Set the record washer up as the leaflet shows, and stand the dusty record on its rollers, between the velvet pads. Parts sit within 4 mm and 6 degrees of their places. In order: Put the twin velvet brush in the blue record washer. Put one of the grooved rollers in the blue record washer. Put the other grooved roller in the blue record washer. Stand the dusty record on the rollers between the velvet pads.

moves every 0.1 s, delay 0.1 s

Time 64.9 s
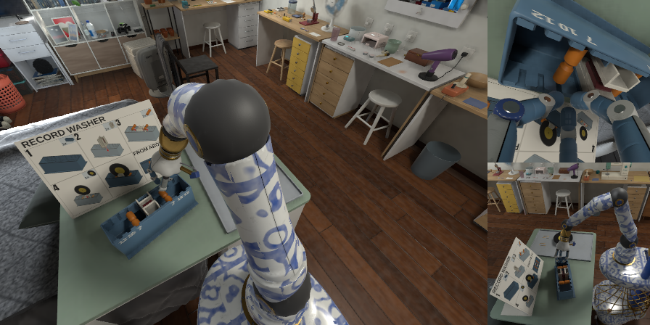C548 R435634356460592499435471430023t500479647i517509646m484509647e499534298

R515490511511499489500
R513497511510499490500m498502500e497499490
R513498511510499490500i500501500m500501500e487500485
R514498511511499489500e478502478
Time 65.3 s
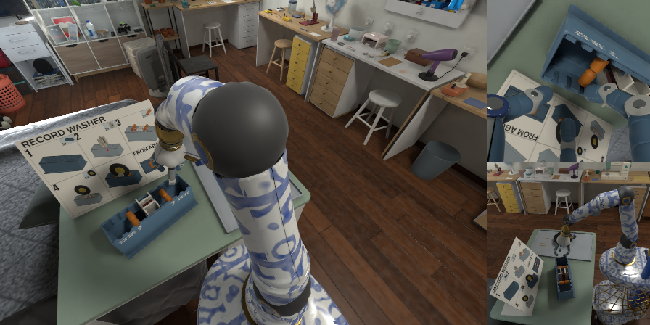C548 R442630361474596514433492426041t500472646i525513646m475514646e498533292

R516497512512498487500e471506472
R518496514514498486500e468509469
R520496515516498485500e465512467
R525498517519498482500e457520463
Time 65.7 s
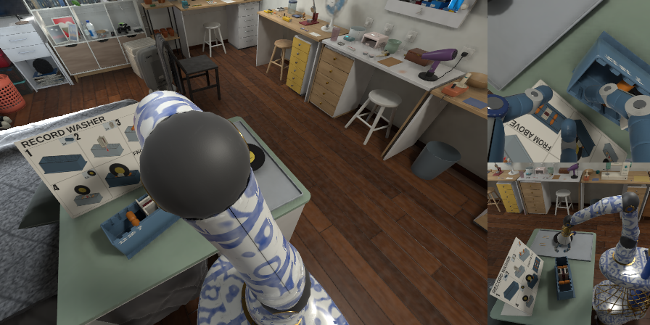C548 R450629367491595531436518426041t500472646i524514646m475514646e485536280

R529500519522498479500e450530460
R531504518523498477500e444541459
R533510515523498477500e441553461
R536518511523497477500e441566464
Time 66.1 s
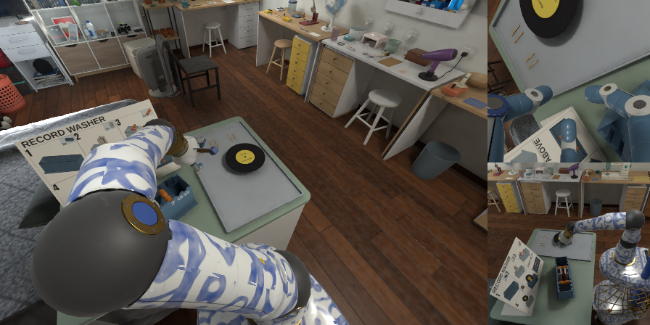C548 R464630376516579559450558436041t500472646i524514646m475514646e463552264

R538526506523497478500e446577470
R538535503521498479500e453583480
R538543502519499481500e462583492
R532546503514499486500e473575503
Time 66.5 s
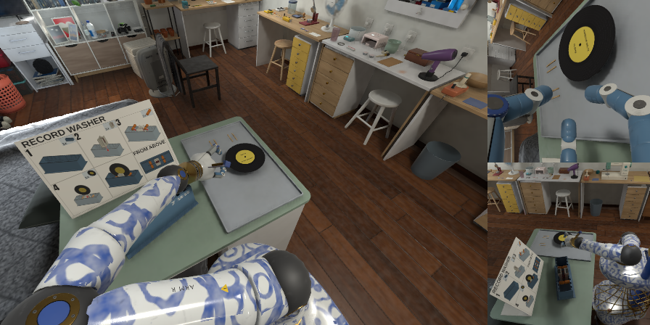C548 R480641380534548581475588458041t500472646i524514646m475514646e443585255

R522547505508499492500e481563510
R514538505504499495500e489542513
R507527504501500498500
R503514502
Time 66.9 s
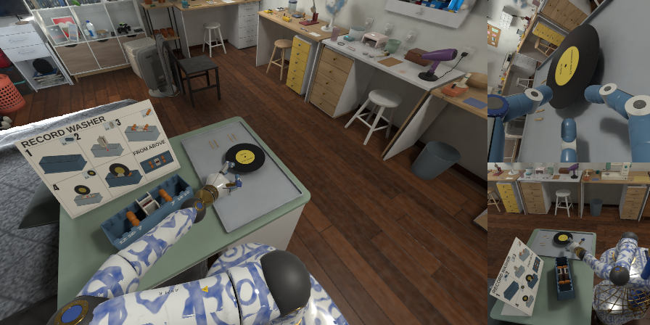C548 R489660382538534586486594469041t500472646i524514646m475514646e437606259

R501504501
hold
hold
R504509506t500502500i498498500m503499500
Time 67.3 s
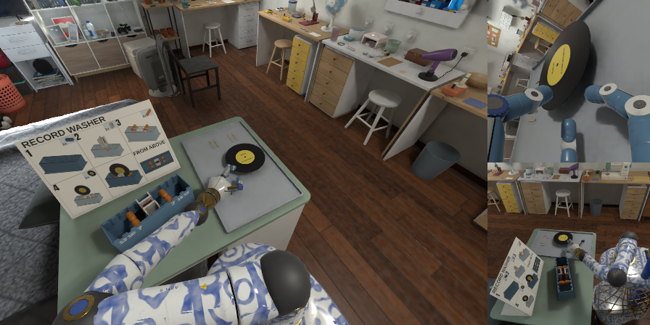C548 R489661382538534586486594469041t500472646i524514646m475514646e437606260

R508516513t500504500i496498500m504498500
R509514517i496498500m504498500
R508508516t500501500i499500500m500499500
R507503513t500503499i496497498m504497498
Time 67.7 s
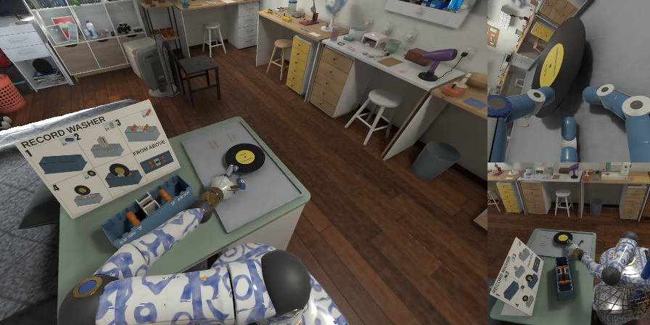C548 R492666388538534586486594469033t500475646i521512646m479512646e435608271

R505501511t500506498i492495497m509495497
R503501507t500509497i488493495m513494495
hold
R501499500t500497502i505503503m494504503
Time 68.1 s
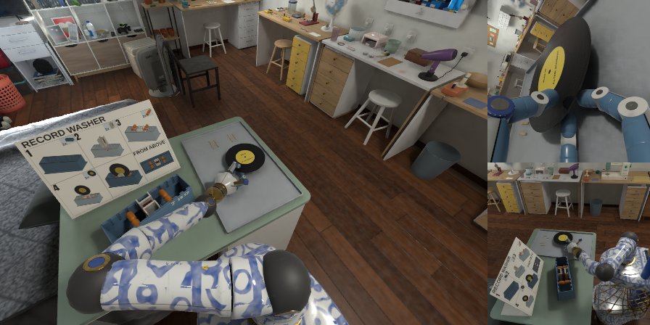C548 R494667392538534586486594469015t500482644i513507643m488507643e435606276

Rt500494503
Rm491505504
hold
hold
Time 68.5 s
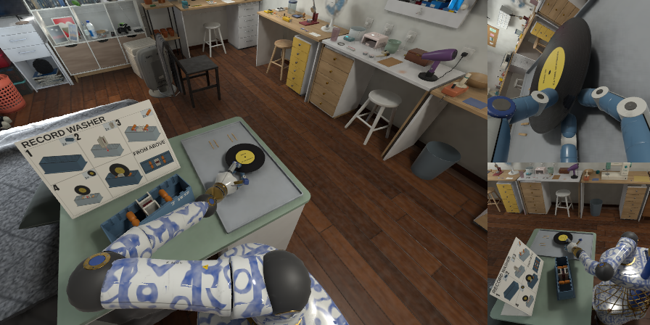C548 R494667392538534586486594469029t500477646i520511647m480511646e435606276

Ri501501500m498501500
Rm498502501
Rt500502500i498499500m501500501
Rt500505500i496498500m504499500
Rm505498500
Rt500505500i495497500m505497500
Rt500505500i496497500m504497500
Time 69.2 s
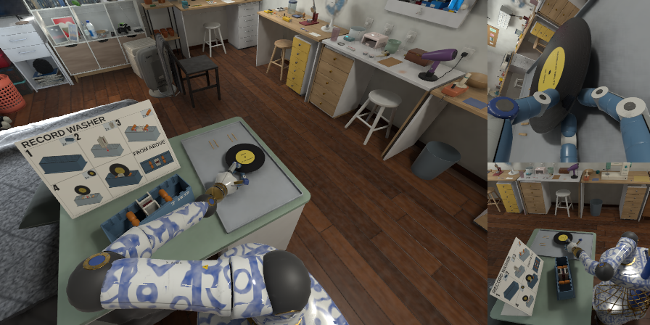C548 R494667392538534586486594469021t500481646i516509647m484510647e435606276

Rt500505500i495497500m505497500
R500500500t500503500i495497500m505497500
Rt500499500i495498500m505497500
Ri495497500m505497500
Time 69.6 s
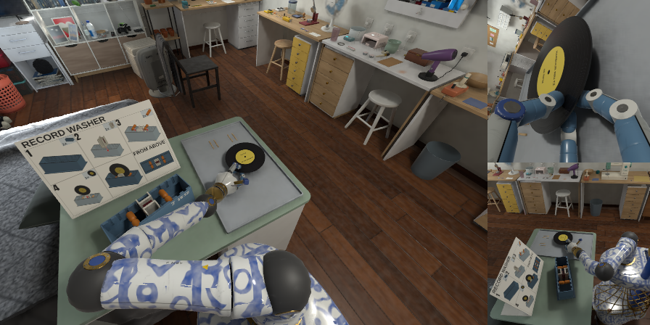C548 R494667392538534586486594469010t500486647i511506647m489506647e435606276

Ri495497500m505497500
Ri495497500m505497500
Rt500504499i496498498m504498498
Rt500512494i487493490m513493490
